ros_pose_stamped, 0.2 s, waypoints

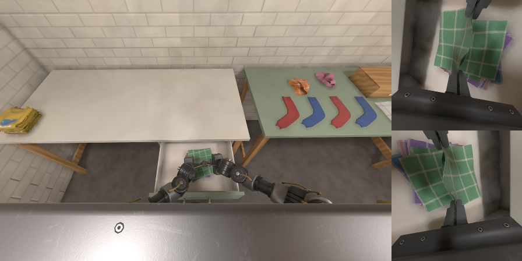R 452 -100 724, 49 23 -84, 85 10 52, 2. L 437 26 724, 53 -8 -84, -85 -11 -52, 2. Base. Head 0 57. Camera 120 0 1593, 54 0 -84, 0 -100 0
right_pose: {position: {x: 0.4524, y: -0.1000, z: 0.7239}, orientation: {x: 0.619, y: 0.733, z: 0.257, w: 0.119}}
right_gripper: {position: 0.0022}
left_pose: {position: {x: 0.4371, y: 0.0263, z: 0.7244}, orientation: {x: -0.706, y: 0.651, z: -0.233, w: 0.154}}
left_gripper: {position: 0.0023}
base: {forward: 0.0000, left: 0.0000, turn_left: 0.000}
head: {pan: 0.002, tilt: 0.999}

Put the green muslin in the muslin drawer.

right_pose: {position: {x: 0.4390, y: -0.1020, z: 0.7141}, orientation: {x: 0.621, y: 0.741, z: 0.234, w: 0.104}}
right_gripper: {position: 0.0000}
left_pose: {position: {x: 0.4227, y: 0.0233, z: 0.7136}, orientation: {x: -0.715, y: 0.650, z: -0.217, w: 0.135}}
left_gripper: {position: 0.0037}
base: {forward: 0.0001, left: 0.0000, turn_left: 0.000}
